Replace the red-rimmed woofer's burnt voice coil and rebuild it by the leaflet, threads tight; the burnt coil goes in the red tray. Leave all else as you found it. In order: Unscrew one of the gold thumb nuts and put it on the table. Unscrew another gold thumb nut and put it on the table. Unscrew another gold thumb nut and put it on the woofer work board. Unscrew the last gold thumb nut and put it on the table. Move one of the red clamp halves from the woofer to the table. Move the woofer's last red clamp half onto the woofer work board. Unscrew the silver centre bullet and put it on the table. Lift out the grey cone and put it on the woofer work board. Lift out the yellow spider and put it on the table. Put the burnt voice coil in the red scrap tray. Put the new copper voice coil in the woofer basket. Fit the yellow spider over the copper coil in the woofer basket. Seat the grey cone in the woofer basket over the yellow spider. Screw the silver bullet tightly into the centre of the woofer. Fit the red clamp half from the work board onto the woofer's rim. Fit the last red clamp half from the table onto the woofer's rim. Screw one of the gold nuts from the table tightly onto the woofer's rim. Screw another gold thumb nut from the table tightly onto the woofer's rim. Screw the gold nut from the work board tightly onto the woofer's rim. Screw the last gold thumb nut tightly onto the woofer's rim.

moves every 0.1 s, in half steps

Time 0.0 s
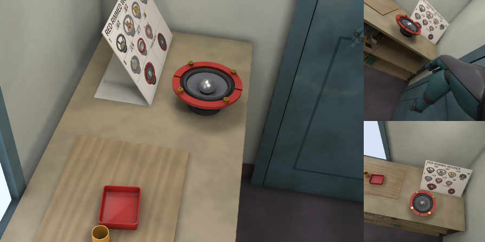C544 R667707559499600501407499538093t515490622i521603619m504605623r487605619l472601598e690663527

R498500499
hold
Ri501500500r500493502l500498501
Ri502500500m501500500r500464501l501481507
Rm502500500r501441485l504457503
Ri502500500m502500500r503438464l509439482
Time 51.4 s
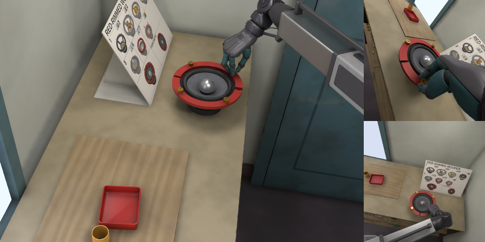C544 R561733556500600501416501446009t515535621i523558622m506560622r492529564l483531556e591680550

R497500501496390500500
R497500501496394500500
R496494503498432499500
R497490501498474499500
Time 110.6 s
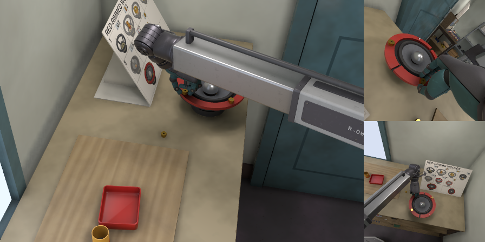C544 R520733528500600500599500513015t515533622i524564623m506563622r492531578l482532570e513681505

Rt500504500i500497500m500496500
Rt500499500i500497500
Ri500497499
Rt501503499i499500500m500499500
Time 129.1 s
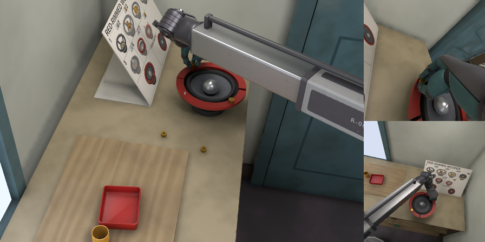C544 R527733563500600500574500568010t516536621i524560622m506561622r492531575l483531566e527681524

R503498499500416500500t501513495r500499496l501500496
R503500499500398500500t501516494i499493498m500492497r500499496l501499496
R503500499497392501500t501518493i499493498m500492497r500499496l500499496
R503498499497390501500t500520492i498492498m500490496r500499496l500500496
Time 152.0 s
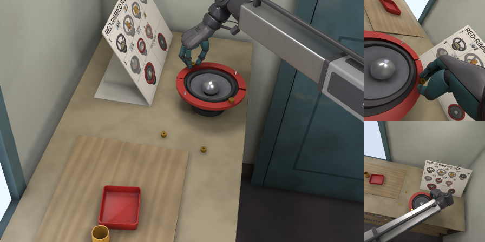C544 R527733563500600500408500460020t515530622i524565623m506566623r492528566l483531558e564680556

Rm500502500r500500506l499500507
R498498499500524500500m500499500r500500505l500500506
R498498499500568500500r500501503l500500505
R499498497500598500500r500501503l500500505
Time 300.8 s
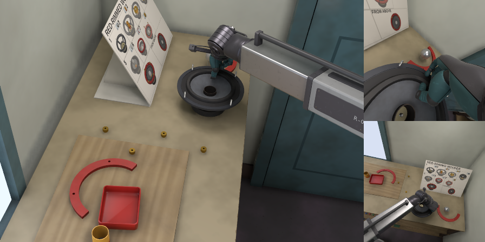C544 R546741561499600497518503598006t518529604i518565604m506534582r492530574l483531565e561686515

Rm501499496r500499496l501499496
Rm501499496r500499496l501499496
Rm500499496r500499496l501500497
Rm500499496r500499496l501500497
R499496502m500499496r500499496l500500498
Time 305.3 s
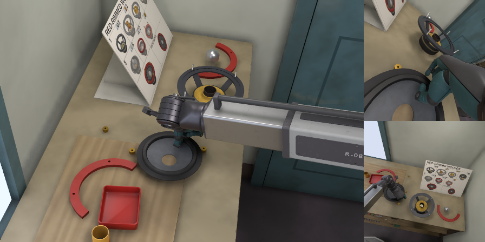C544 R521754494500600498554502584008t518527604i518568605m507533572r492528566l483530557e532697460

Rm499503509r499503507l500501510
Rm499502508r500502507
Rm500502507r500502506l500501505
Rm500501505l500502504
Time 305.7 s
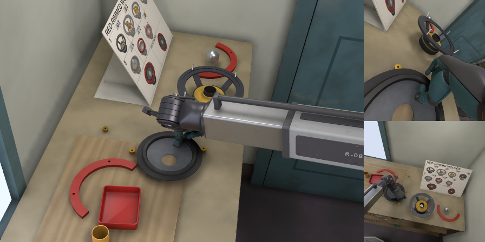C544 R521754494500600498554502584012t518525604i518570605m506536584r492531576l482531567e532697460

Rl500501502
R499496502l500501502
R499482502l500500502
R499464502
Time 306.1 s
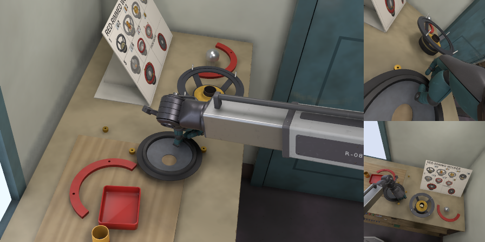C544 R521752494500600498554502584012t518525604i518570605m506536586r491532578l482532569e532696460

R500448500
R500440500
R499446502
R499460502
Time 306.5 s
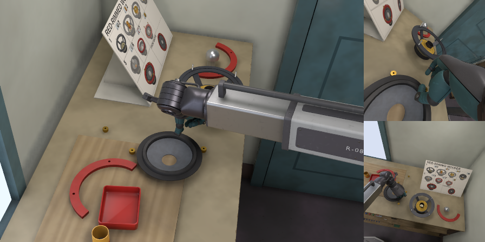C544 R521740494500600498554502584012t518525604i518570605m506536586r491532578l482532570e532685460

R499480502
R499494502
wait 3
Ri499501501
Rt500497504i499504506m500502504
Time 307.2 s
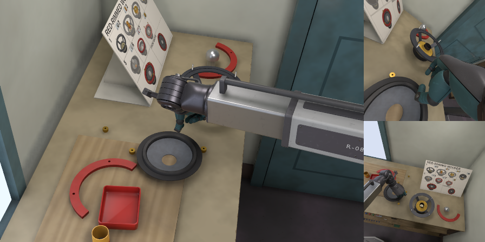C544 R521737494500600498554502584013t518525604i518570605m506536586r491532578l482532570e532683460

Rt502489512i499515513m499513519
Rt500477516i501524513m497539534
Rt500470514i506527509m498560532
Rt497475507i505519502m501550518
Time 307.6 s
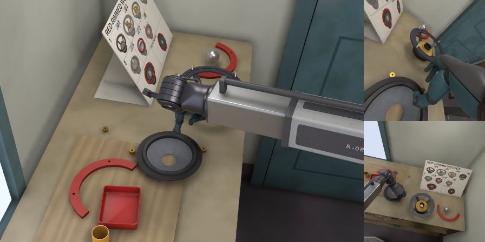C544 R521737494500600498554502584061t518505620i518594620m504569619r491532578l482532570e532683460

Ri505507501m502536504
Ri503503499
hold
R499496502t499499500
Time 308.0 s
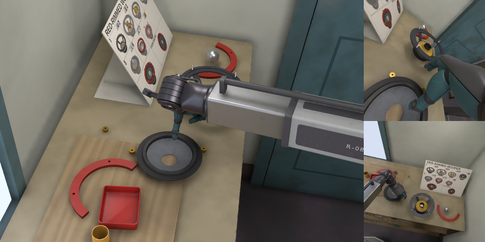C544 R521737494500600498554502584093t516491622i524603619m506604623r491532578l482532570e532683460

R499478502
R500458504500496500500t499502500i500498501m500499500
R506448520500484500500t500506500i500495502m500495500
R513446542500470500500t500509500i500492503m500492500
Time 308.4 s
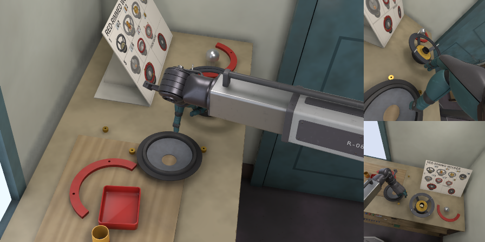C544 R521731495500600498551502586093t515491622i524602620m506604623r491532578l482532570e534677461

R521466568500450500500t500510500i500491503m500490500
R525488586500434500500t500511500i500490502m500489500
R533498593502426501500t500511500i500490502m500489500
R536500595502426501500t500510500i500496501m500490500
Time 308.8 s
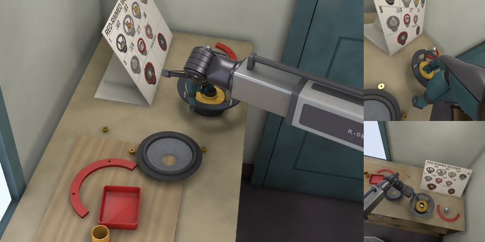C544 R526725511501600497513502599073t515503622i524591623m506592623r491532578l482532570e550673473

R538502592501428503500t500502500i500496500m500496500
R541504591501428503500i500497500m500497500
R544506588501430503500t500499500
R543512581501434503500t500502500
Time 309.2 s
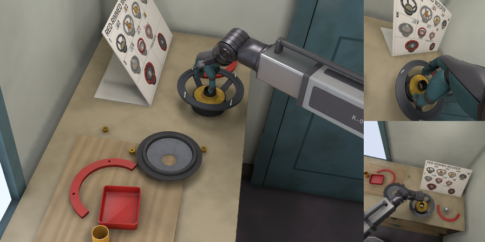C544 R536725533502600499454502589062t515508622i524585623m506585623r491532578l482532570e569673492

R533532560501452503500i500499500m500498500
R520550536501472503500t500507499i500496500m500496499r500499497l501500498
R509552518501486503500t500501500i500501500m500500499r500499500l500501501
R504544506i500501500m500501500
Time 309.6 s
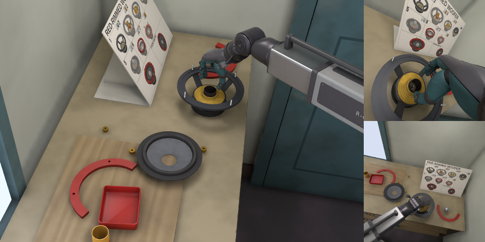C544 R541733542501600500433501574055t515512622i524583623m506582623r492531577l482532569e578681504

R499526502t500498500r500500501
R498510499l500500501
hold
hold
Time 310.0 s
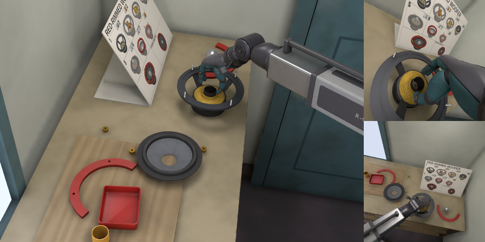C544 R541737542500600500433500574058t515511622i524584623m506584623r492531579l482532571e578683504

R499516502
R499534502
R500538500
R498532499
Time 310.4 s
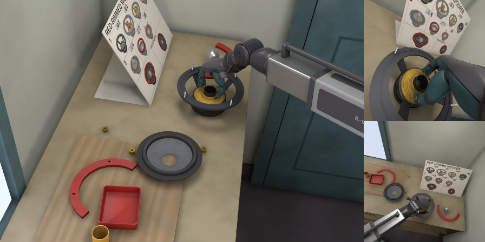C544 R541743542500600500433500574058t515511622i524584623m506584623r492531579l482532571e578688504

R497518501
R500508500
R500502500
Rt500503500i500498500m500496500
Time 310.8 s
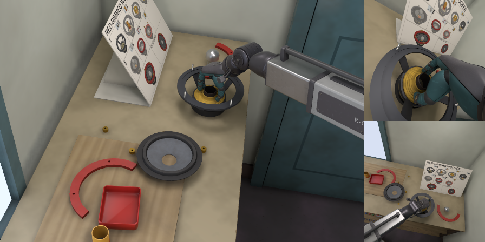C544 R541745542500600500433500574058t515511622i524584623m506584623r492531579l482532571e578690504

Rt500506500i500494500m500493500
Rt500510500i500491500m500490500
Rt499509500i500490500m500495500
Rt499503500i500497500m500494500
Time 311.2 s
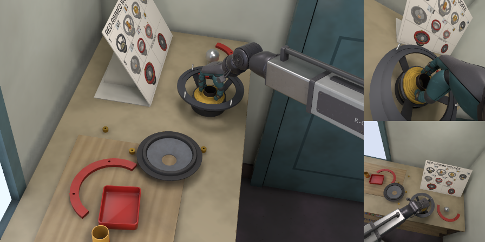C544 R541745542500600500433500574044t515517622i524576623m506577623r492531579l482532571e578690504

Rt500496500i500498500m500498500
Rt500500499i499496499m500496499r500500498l501500499
Rt501507498i499493499m500495498r500499496l501499496
Rt501512498i499493499l502499496
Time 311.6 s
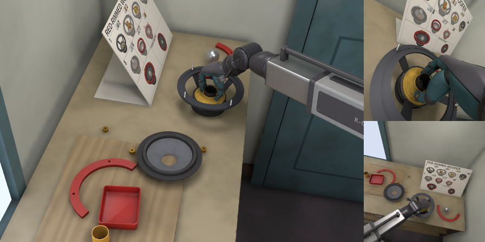C544 R541745542500600500433500574043t515516622i524574623m506575623r492531576l482532568e578690504

Ri500495500r500499496l502499496
Rt501512498i500493499m500494499r500499496l502500496
Rr500499496l501500496
Rt501512498i499492499m500493499r500499496l501499496
Rr500499496l501499496
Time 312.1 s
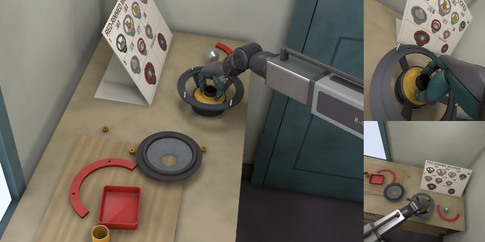C544 R541745542500600500433500574042t515516622i524573623m507574623r492529572l483531563e578690504

Rr500499496l501500496
R500486500r500499496
R500464500r500499496l500500498
R497440501
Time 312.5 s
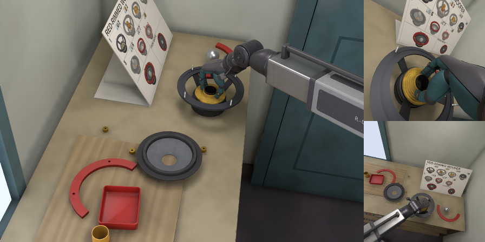C544 R542742542500600500433500574042t515516622i524573623m507574623r492528568l484531558e578687504

R494420499r500500496l500500499
R475424492500496500500
R442446481500492500500
R415470470498488499500
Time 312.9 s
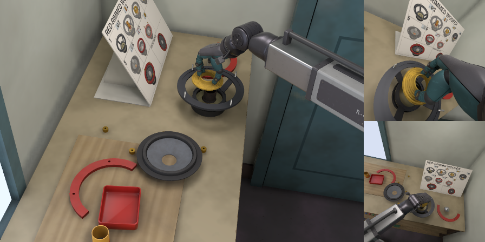C544 R535726540500600500431500572042t515516622i524573623m507574623r492528565l483531557e573675503

R399488460498486499500
R396498454500486500500
R395500451502484501500
R395500447499484502500
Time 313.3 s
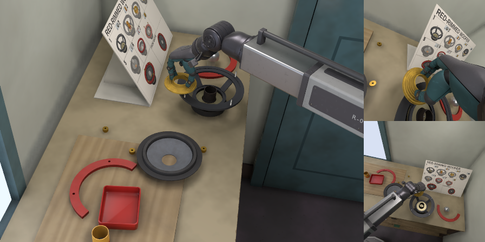C544 R513725530501600500423500564042t515516622i524573623m507574623r492528565l483531557e555673498

R397500442499484502500
R401506439499486502500
R407518440499486502500
R424538450499488502500
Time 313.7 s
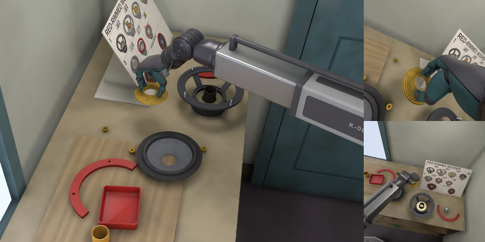C544 R491726517501600500417501555042t515516622i524573623m507574623r492528565l483531557e537674490

R453562468
R480578486500498500500
R494586495500498500500
R500580500
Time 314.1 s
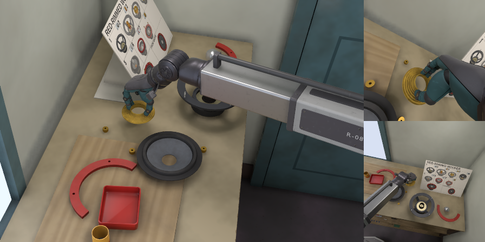C544 R485742512501600500415501552042t515516622i524573623m507574623r492528565l483531557e531688487

R502568501
R502548501
R502532501
R499522502
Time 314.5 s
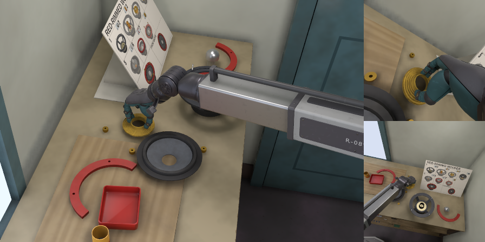C544 R485753512501600500415501552042t515516622i524573623m507574623r492528565l483531557e531698487

R499520502
R500516500t501506499i500496499m500497499
Rt499500500i500501500m500501500r500500501
Rt500499500r500500501
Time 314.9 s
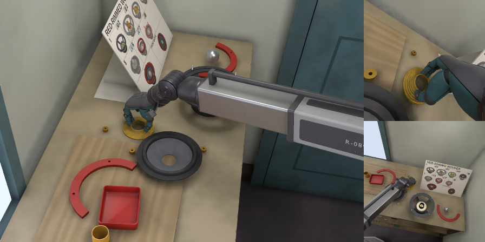C544 R485757512500600500415500552044t515515622i524574623m507575623r492528566l483531557e531701487

Rm500501500r500500499
Rt500499500i500501500m500501500r500500499
Rt500499500m500501500
Rt500495500i500505500m500505500r500500501
Rt500494500i500509500m500508500r500500503l500499504
Rt500496500r499503507l499500508
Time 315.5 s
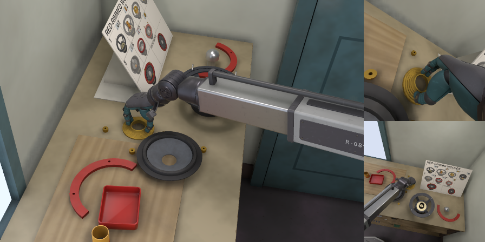C544 R485757512500600500415500552054t515511622i524579623m507580623r492528567l483530558e531700487

Rt499500500r499502507
Rt500502500
Rr500501504l500502507
Rr500501503
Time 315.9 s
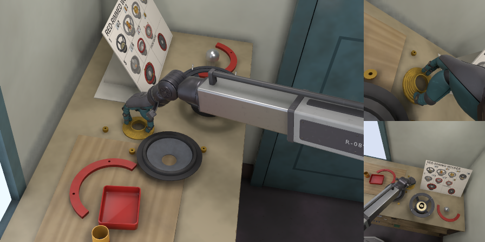C544 R485757512500600500415500552058t515510622i524584623m507584623r491530574l482530565e531700487

Rr500501503
hold
R499486502r500500501
R499462502
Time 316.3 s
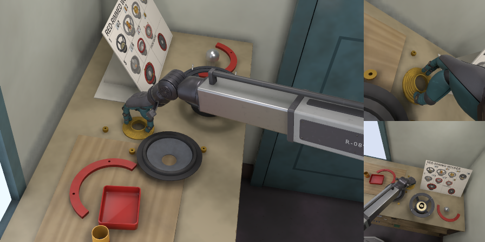C544 R485755512500600500415500552058t515511622i524584623m507584623r492531578l482532570e531699487

R500440500
R500420500
R501410503
R501408503
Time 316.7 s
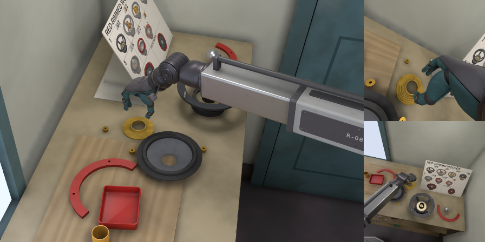C544 R485739513500600500415500552058t515511622i524584623m507584623r492531578l482532570e531685487

R515418514500502500500t500503500i499496500m500496500
R543438534500506500500i499498500m500498500r500500499
R571462550500512500500t500508499i499496500m500496499r500499497l500500499
R589486559500514500500t500501500i500498500m500498500r500500499l500501501
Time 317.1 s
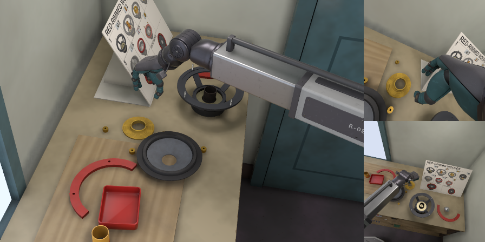C544 R492726517500600500416500555053t515513622i523582623m507582623r492531578l482532570e539674491

R598498563500514500500t500501500
R599500561500514500500t500504500i500496500m500496500r500500498l501500499
R600500555500516500500t500499500i501500500m499500500r500500501l500500501
R602502551499516497500t500499500i500501500m500501500
